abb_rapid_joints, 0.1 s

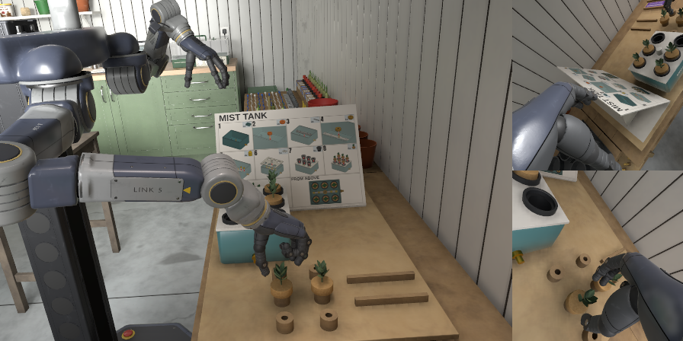R joints 79 83 -102 93 95 -43 -21, 490 -337 105, 0 0 -100, 86 51 0, 53, tips 15 13 124, 24 81 125, 7 81 126, -10 40 66, -22 39 60. L joints 87 94 -36 130 114 -93 29, 300 225 361, 0 0 -100, -92 40 0, 96, tips 15 12 123, 21 -106 124, 4 -106 125, -13 -107 122, -28 -104 102. Torso joints 561. Base. Camera 477 -1002 560, -3 93 -37, 100 1 -6
T_ROB_R: MoveAbsJ [78.6,83.0,-101.8,92.9,94.9,-43.2,-21.5], vmax, fine, tool0;
T_ROB_R: g_MoveTo 52.7;
T_ROB_R: Set_thumb [14.9,13.1,124.3];
T_ROB_R: Set_index [23.7,80.6,125.3];
T_ROB_R: Set_middle [6.7,80.9,125.5];
T_ROB_R: Set_ring [-10.0,40.0,65.9];
T_ROB_R: Set_little [-21.5,38.8,59.7];
T_ROB_L: MoveAbsJ [87.2,94.2,-36.0,129.8,113.6,-93.3,29.0], vmax, fine, tool0;
T_ROB_L: g_MoveTo 96.0;
T_ROB_L: Set_thumb [15.0,12.0,123.1];
T_ROB_L: Set_index [21.1,-105.7,124.2];
T_ROB_L: Set_middle [4.0,-106.2,125.3];
T_ROB_L: Set_ring [-12.5,-106.9,121.5];
T_ROB_L: Set_little [-28.1,-104.4,102.2];
Set_torso [561.5];
Set_base [0.0,0.0,0.0];

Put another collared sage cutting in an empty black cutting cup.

T_ROB_R: MoveAbsJ [78.5,82.5,-102.2,92.8,94.4,-42.8,-21.4], vmax, fine, tool0;
T_ROB_R: g_MoveTo 52.6;
T_ROB_R: Set_thumb [14.9,12.9,124.3];
T_ROB_R: Set_index [23.7,80.0,125.3];
T_ROB_R: Set_middle [6.6,80.9,125.6];
T_ROB_R: Set_ring [-10.0,40.0,65.7];
T_ROB_R: Set_little [-21.4,38.8,59.7];
Set_base [0.0,-0.1,0.0];
